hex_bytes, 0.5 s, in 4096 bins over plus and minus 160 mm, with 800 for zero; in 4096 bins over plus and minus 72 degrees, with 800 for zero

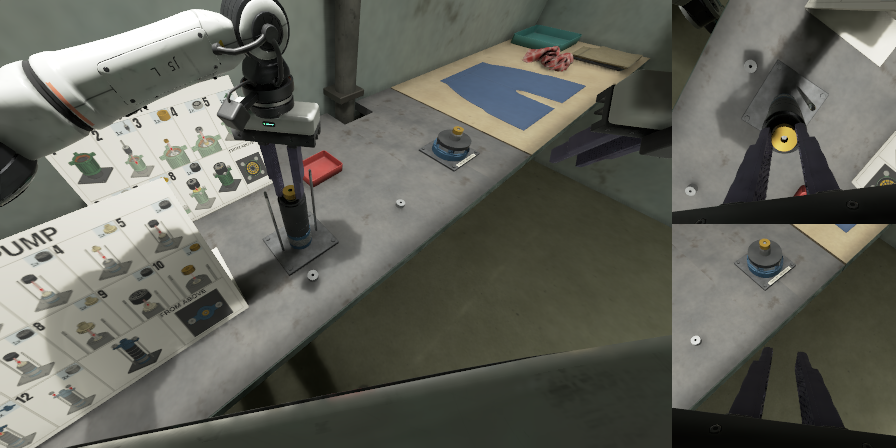R 386 246 331, 14 82 55, 97 1 -26, 28. L -92 339 348, 0 100 -1, -99 0 17, 29. Base. Camera 528, 0 79 61, 100 0 0

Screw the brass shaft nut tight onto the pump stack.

800800800800800800C7B7FE8077F77FE7FFB37FFB800800800
